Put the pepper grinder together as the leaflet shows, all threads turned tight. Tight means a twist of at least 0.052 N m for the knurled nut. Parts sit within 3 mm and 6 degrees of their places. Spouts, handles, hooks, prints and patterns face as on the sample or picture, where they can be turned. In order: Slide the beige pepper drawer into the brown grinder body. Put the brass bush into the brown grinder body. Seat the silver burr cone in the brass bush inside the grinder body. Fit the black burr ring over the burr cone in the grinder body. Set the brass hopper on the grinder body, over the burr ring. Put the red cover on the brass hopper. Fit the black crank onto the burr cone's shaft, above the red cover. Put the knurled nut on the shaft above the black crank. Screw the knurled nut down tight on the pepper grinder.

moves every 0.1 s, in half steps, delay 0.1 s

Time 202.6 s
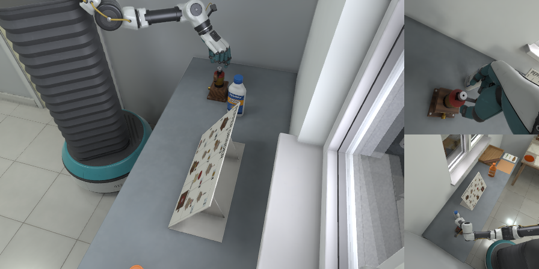C549 R510678498501600501582500443030t515516625i515577626m506543574r490541565l479538559e408627502

R438458496525500483500
R433466497528500480500
R435468498528500480500
R440470499525500483500
R452474500522500485500
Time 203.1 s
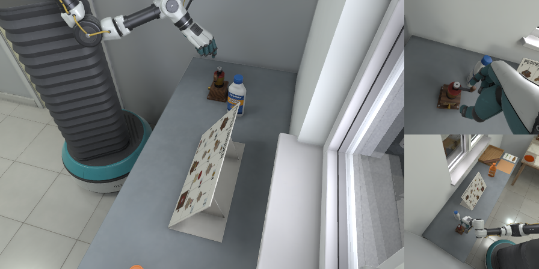C549 R495665498516596523582499443030t515516625i515577626m506543574r490541566l479539559e389637489

R464482500517500489500
R477488500511500494500
R488492502
hold
hold
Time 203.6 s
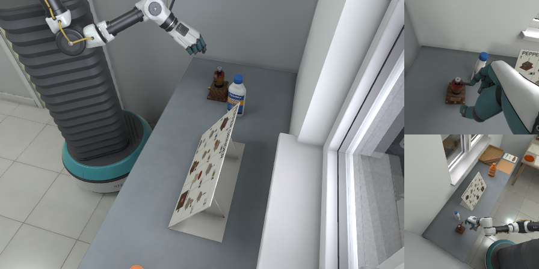C549 R487661498524591534582500443030t515516625i515577626m506543574r490541566l479539559e378638480

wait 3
R500498503
hold
hold
R504508499495500504500
R511520494486500508500
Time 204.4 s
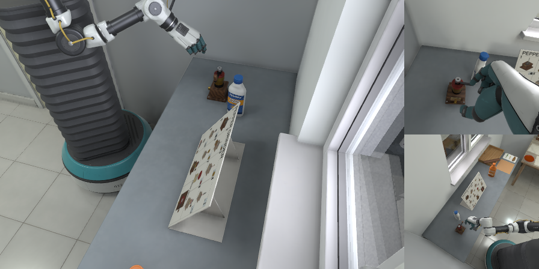C549 R487661498524591534582500443030t515516625i515577626m506543574r490541566l479539559e378638480

R518532491478500515500
R524542488472500520500
R527548489468500521500
R525548490468500521500
R521548491472500520500
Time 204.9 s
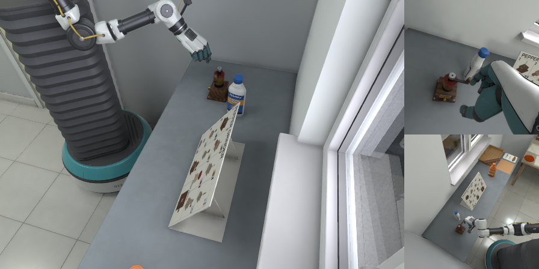C549 R491670495513597519582500443030t515516625i515577626m506543574r490541566l479539559e387637489

R515544493478500515500
R509536493488500507500
R506526495
R506512495
R508500494
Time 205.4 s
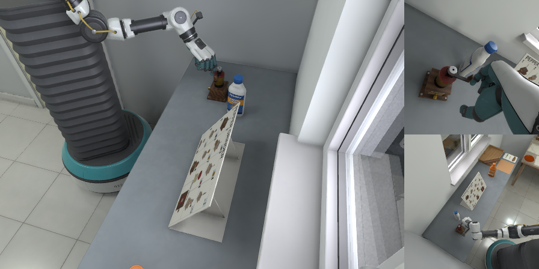C549 R496682492500600500582500443030t515516625i515577626m506543574r490541566l479539559e395635495

R505496496
hold
hold
hold
hold
R492490503
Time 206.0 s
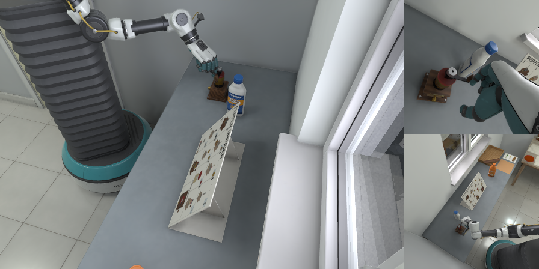C549 R497683491500600500582500443029t515516625i515577626m506543574r490541566l479539559e396634495

R487478506
R485454504502500499500
R484436502505500496500
R468436498514500489500
R446448497523500484500
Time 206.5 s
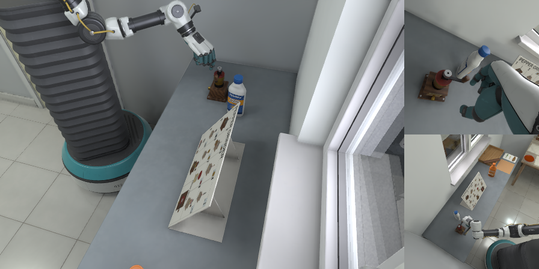C549 R494674491503600503582500443029t515516625i515577626m506543574r490541566l479539559e394635493

R435456498528500480500
R433460500529500479500
R439464500529500482500
R447468501526498484500
R461476503518498488500
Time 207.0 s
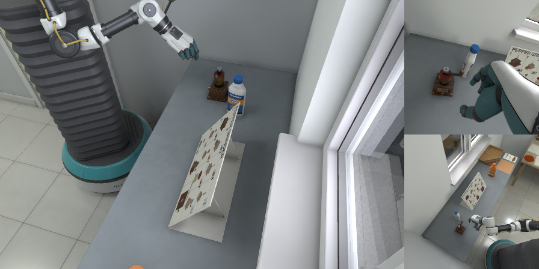C549 R480664491518595525582499443029t515516625i515577626m506543574r490541566l479539559e374638476

R474484503512500493500
R487492503508500497500
hold
hold
hold
